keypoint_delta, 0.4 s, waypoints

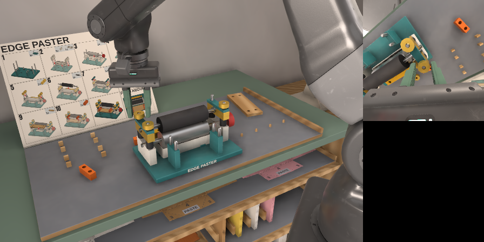R -116 356 709, 0 100 0, -100 0 2, 32. Base. Camera 1319, -2 48 88, 100 4 0

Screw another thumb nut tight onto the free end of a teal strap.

R500500500487500505512501496
